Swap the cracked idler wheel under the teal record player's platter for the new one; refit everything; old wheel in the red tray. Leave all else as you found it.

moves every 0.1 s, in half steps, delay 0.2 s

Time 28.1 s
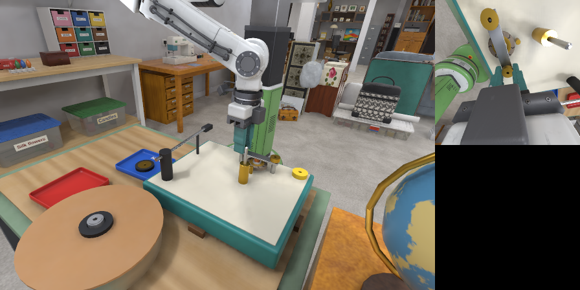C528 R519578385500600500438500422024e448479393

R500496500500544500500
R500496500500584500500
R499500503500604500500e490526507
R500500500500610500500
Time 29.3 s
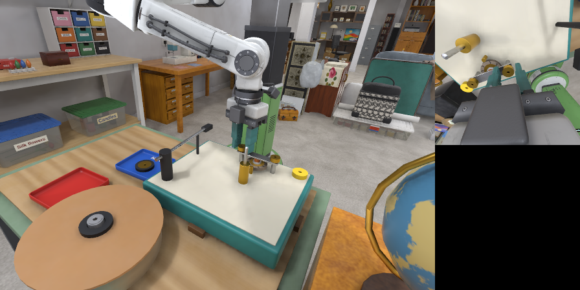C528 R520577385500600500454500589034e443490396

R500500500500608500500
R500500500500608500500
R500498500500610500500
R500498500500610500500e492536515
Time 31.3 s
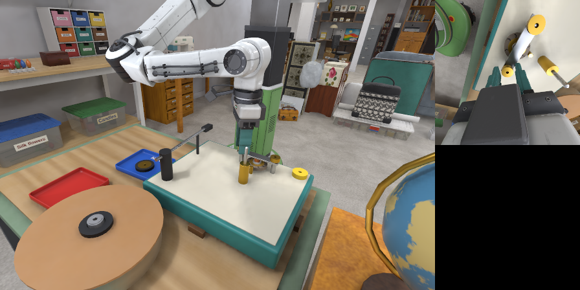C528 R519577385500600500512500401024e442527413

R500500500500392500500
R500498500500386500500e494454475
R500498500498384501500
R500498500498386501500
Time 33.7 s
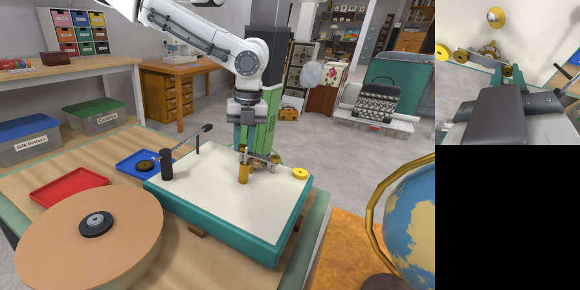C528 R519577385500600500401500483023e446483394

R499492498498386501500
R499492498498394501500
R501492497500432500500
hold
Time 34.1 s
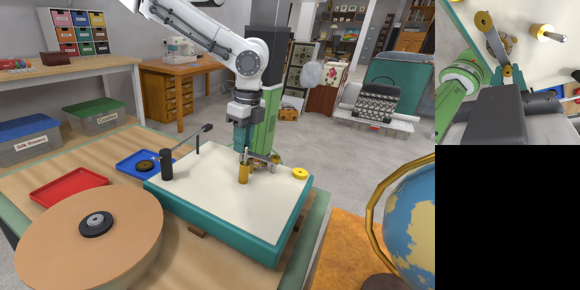C528 R519577385500600500444500417023e448478393

hold
hold
R500494500497500499510
R500496500498508501500
R500496500500546500500
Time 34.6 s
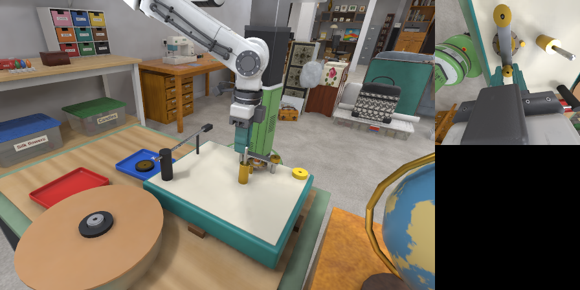C528 R519577385500600500454500411023e448478392

R502496499500588500500
R502496499500610500500
R500500500500614500500
R498500501500614500500e488526508
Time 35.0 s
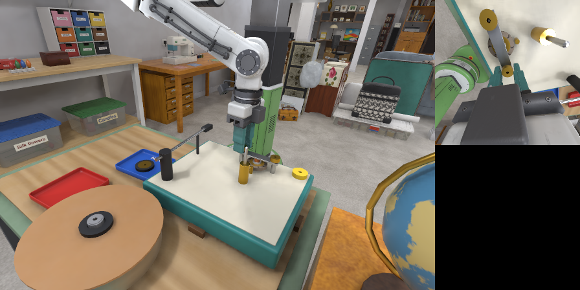C528 R520577384500600500416500446033e447480393

R498500501500612500500
R501500502499612498500
R500500500500614500500
R500500500500614500500
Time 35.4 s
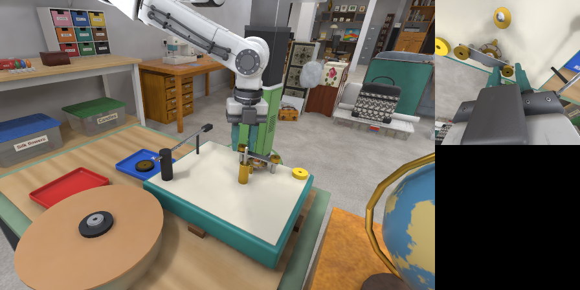C528 R519577384500600500403500524033e445485395

R500500500500614500500
R501500502500612500500
R500498500500612500500e489532512
R500498500500614500500
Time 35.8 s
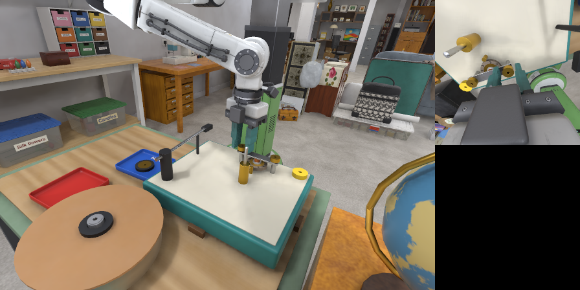C528 R519577384500600500452500588033e443490396

R500500500499614498500
R500500500500612500500
R500500500500612500500
R500500500500614500500
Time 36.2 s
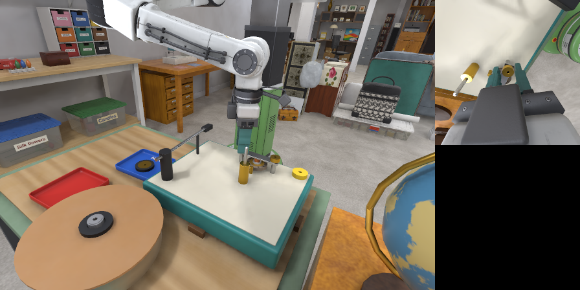C528 R519577384500600500531500595033e441497399

R501500502500614500500e495542516
R501498502500614500500
R500498500500612500500
R500500500500612500500
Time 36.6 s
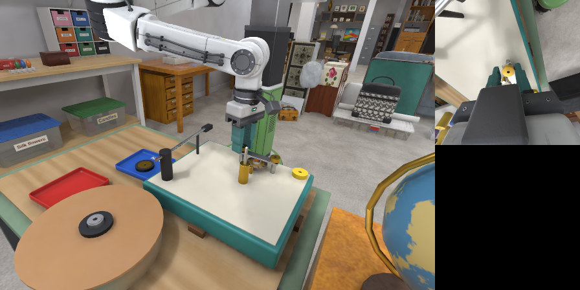C528 R519577385500600500586500551033e440505402

R500500500500614500500
R500500500500614500500
R500500500500612500500
R501500502500612500500e507550523
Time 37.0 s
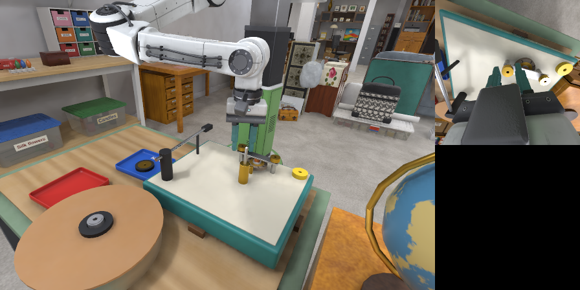C528 R519577384501600500592499462033e439513406

R500498500501614502500
R500498500500614500500
R500500500500606500467
R500502500500568500500
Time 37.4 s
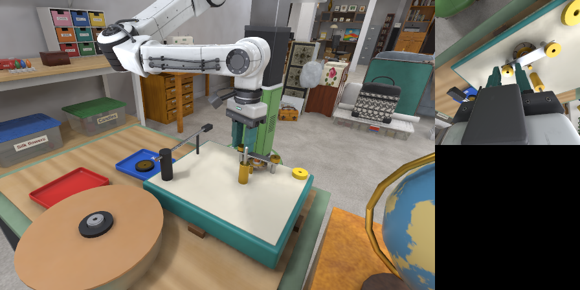C528 R519577384500600500545500411033e441523411

R500504500500518500500
R500502500500458500500
R501500502500412500500
R500498500500390500500
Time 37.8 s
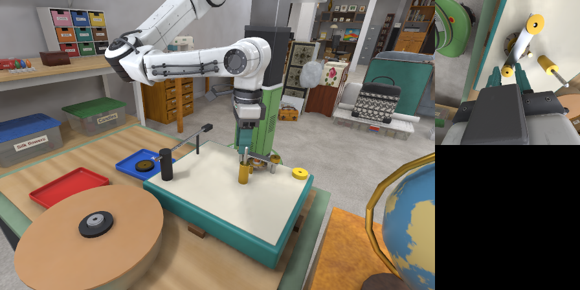C528 R519577385500600500511500401025e442525412

R500498500498386501500
R500498500498386501500
R500498500498386501500e498456480
R500496500500386500500
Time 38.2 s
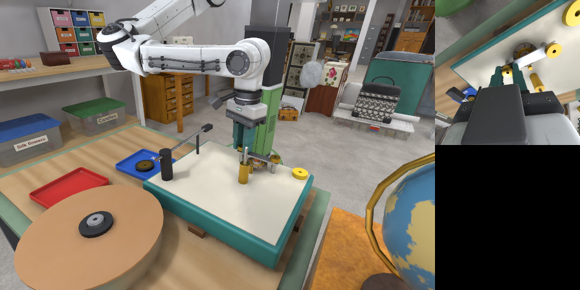C528 R519577385500600500577500437024e440515407

R500496500500388500500
R500496500500388500500
R500496500498386501500
R500496500498386501500
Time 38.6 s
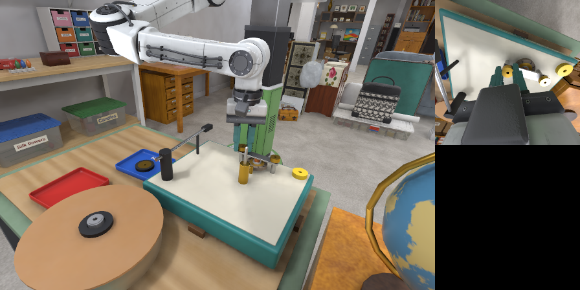C528 R519577385500600500597500523024e440506403

R500496500498386501500e506466486
R500496500498388501500
R500494500498388501500
R500494500498386501500
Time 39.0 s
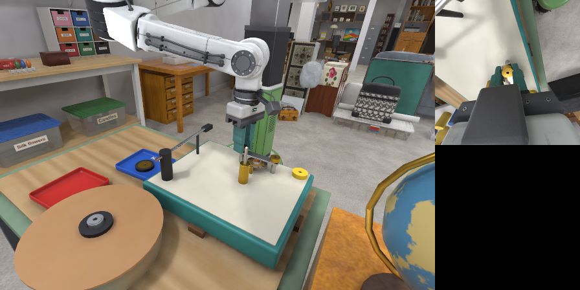C528 R519577385501600500558500582024e441498400

R500494500499386503500
R500494500499386503500
R499494498500386500500
R499494498500388500500
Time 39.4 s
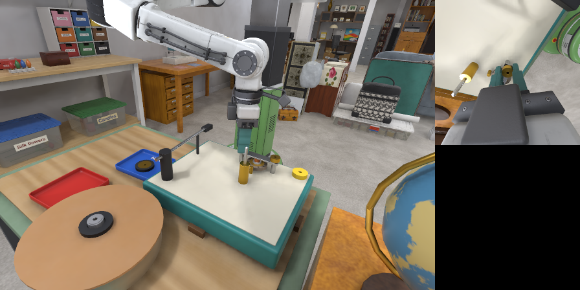C528 R519577385500600500480500598024e443491397

R499494498500388500500e508478493
R499492498498386501500
R499492498498386501500
R499492498498386501500
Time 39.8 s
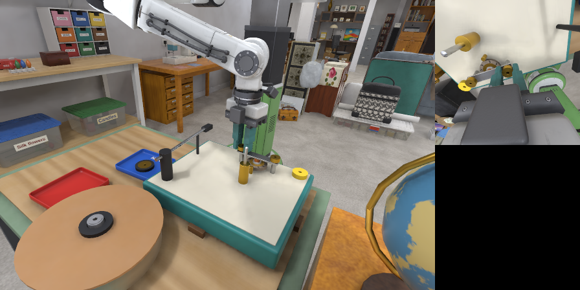C528 R519577385500600500410500543024e444486395

R499492498498388501500
R499492498498388501500
R499492498500386500500
R499492498500386500500
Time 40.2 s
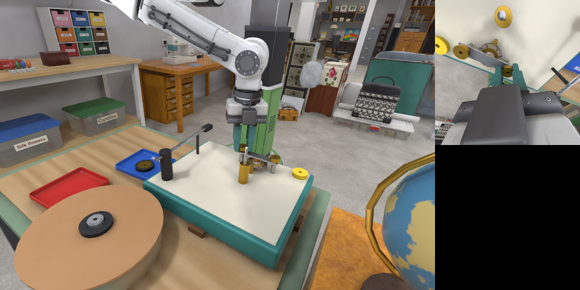C528 R519577385500600500404500473024e446481393

R499492498498394501500
R500492500498432501500
hold
hold
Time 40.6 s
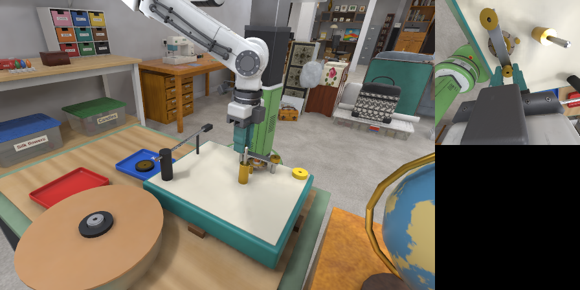C528 R519577385500600500449500414024e448477392

R502492499500500500500
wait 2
R500494500500500500510
R500494500500508500500
R500496500500546500500
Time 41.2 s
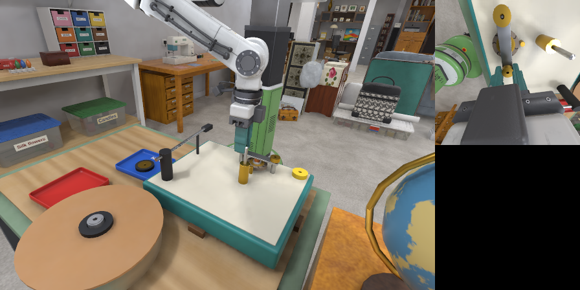C528 R519577385500600500453500412024e448477392

R500496500500586500500e489516506
R500498500500608500500
R500500500500612500500
R500500500500614500500
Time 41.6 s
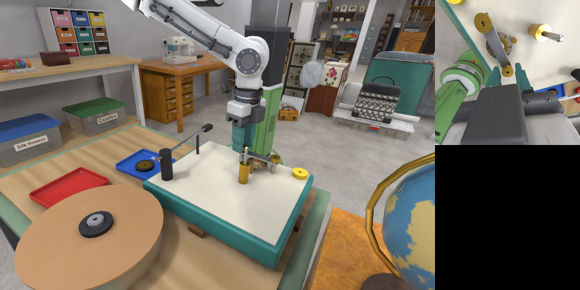C528 R519577384500600500416500446034e447480393

R499500503500614500500
R501500502500612500500
R500500500500612500500
R500500500499614498500e489528510
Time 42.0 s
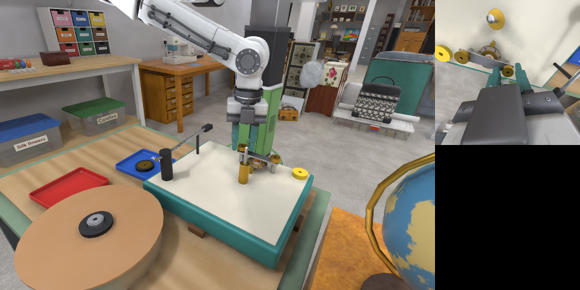C528 R519577384500600500403500524034e445484394

R500500500499614498500
R501500502500612500500
R500498500500612500500
R500498500500614500500
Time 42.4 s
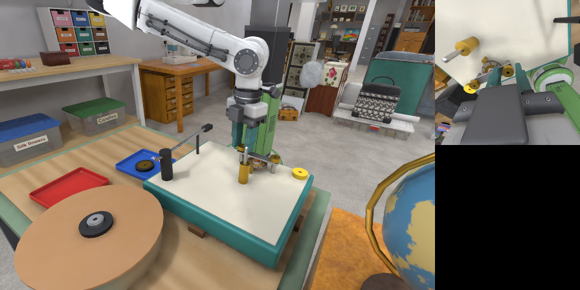C528 R519577384500600500452500587034e443489396

R498500501500614500500e490536514
R501500502500612500500
R500500500500612500500
R500498500500612500500
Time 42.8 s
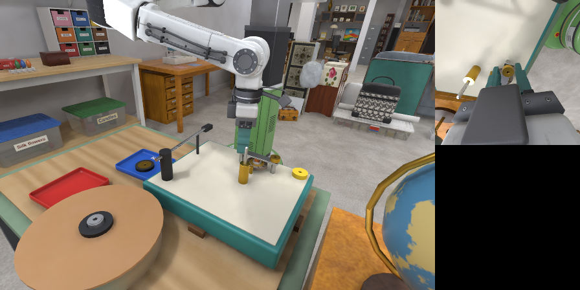C528 R519577384500600500531500595034e441496399

R500500500500614500500
R501500502500614500500
R500500500500614500500
R500498500500612500500e498544520
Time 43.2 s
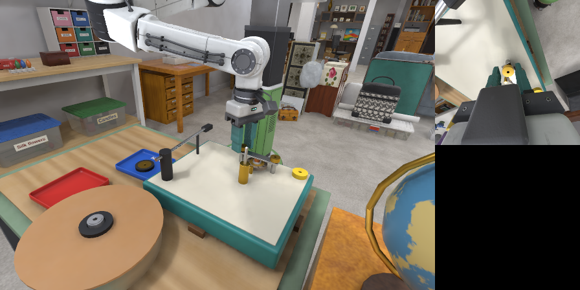C528 R519577385500600500591500542034e440503402

R500498500500612500500
R501500502500612500500
R500500500500614500500
R500500500500614500500
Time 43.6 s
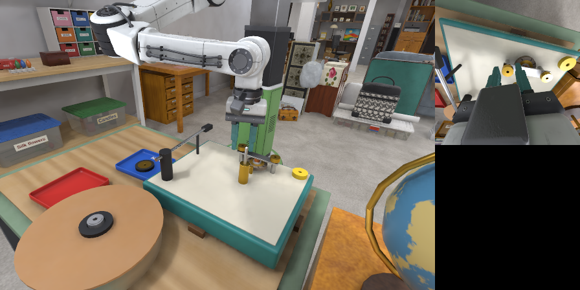C528 R519577385501600500593500463034e440512406

R500500500500612500500
R500500500501612502500
R500500500501606502466
R500502500500568500500
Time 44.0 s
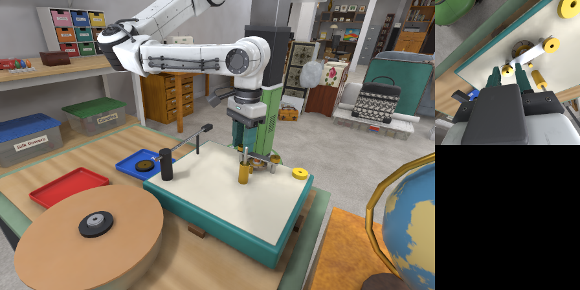C528 R519577384500600500527500404034e441521410

R500502500500518500500
R500502500498458501500
R501500502500412500500e492468482
R499498498500392500500
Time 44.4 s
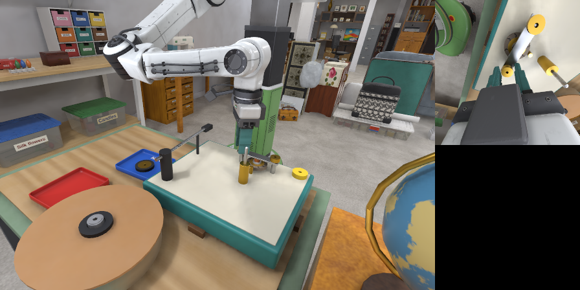C528 R519577385500600500519500402025e441523411

R499498498500386500500
R499498498498386501500
R499498498498386501500
R499498498498386501500
